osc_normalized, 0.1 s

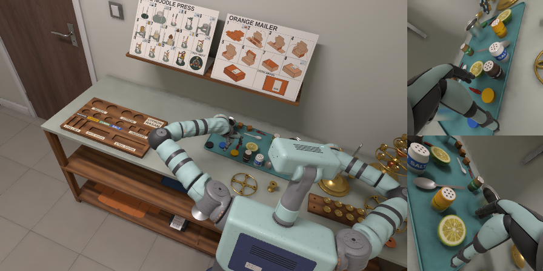R 599 -95 90, 0 -1 -100, 87 50 -1, 81, tips 13 -10 103, 18 89 104, 3 90 105. L 541 255 105, 0 0 -100, -79 61 0, 81, tips 13 10 103, 18 -89 104, 3 -90 105. Base. Camera -382 157 1056, 69 19 -70, 35 -93 9

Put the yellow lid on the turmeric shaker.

[-0.004, -0.001, 0.003, 0.000, 0.000, 0.000, -1.00, 0.000, 0.000, 0.000, 0.000, 0.000, 0.000, 0.000, 0.000, 0.000, -0.004, -0.001, 0.003, 0.000, 0.000, 0.000, -1.00, 0.000, 0.000, 0.000, 0.000, 0.000, 0.000, 0.000, 0.000, 0.000, 0.000, 0.000, 0.000]
